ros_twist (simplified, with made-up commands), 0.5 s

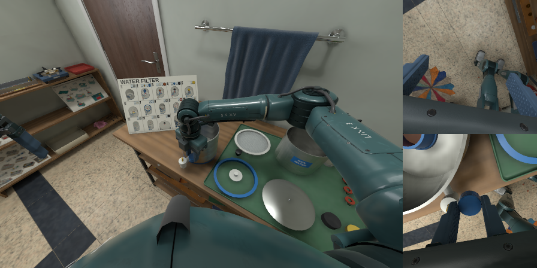R 434 -21 127, 1 0 -100, -76 -65 -1, 31. L 351 398 304, 1 1 -100, 18 -98 0, 110. Base. Head -8 45. Camera 110 -12 564, 70 -10 -70, -14 -99 0

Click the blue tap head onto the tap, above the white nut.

right_twist: {linear: {x: 0.033, y: 0.078, z: -0.004}, angular: {x: 0.01, y: -0.01, z: -0.04}}
right_gripper: {position: 0.000}
left_twist: {linear: {x: 0.000, y: 0.000, z: 0.000}, angular: {x: 0.00, y: 0.00, z: 0.00}}
left_gripper: {position: 0.110}
cmd_vel: {linear: {x: 0.000, y: 0.000}, angular: {z: 0.000}}
head: {pan: 0.00, tilt: 0.00}
